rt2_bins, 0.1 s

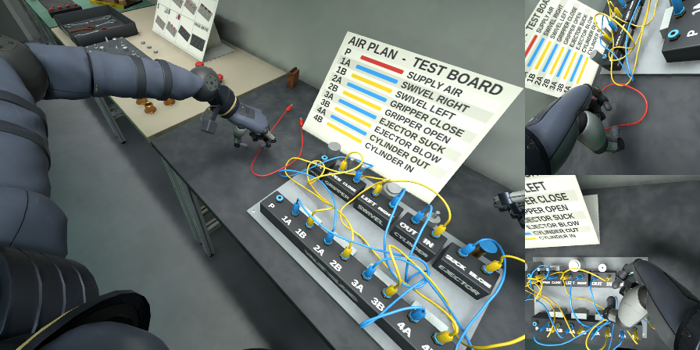R 494 -196 184, -19 76 -63, 53 -46 -71, 7, tips 17 32 107, 18 63 107, 7 44 74, -10 40 66, -22 39 60. L 581 283 46, 12 6 -99, -44 90 0, 18, tips 17 -24 107, 17 -70 108, 6 -44 74, -10 -40 66, -21 -39 59. Base. Head 26 49. Camera 120 34 528, 59 29 -75, 44 -90 0

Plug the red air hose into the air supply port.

0 128 128 128 128 128 128 237 128 128 128 128 128 128 128 128 128 128 128 128 128 128 128 125 127 119 126 131 131 207 128 128 128 128 128 128 128 128 128 128 128 128 128 128 128 128 128 128 128 128
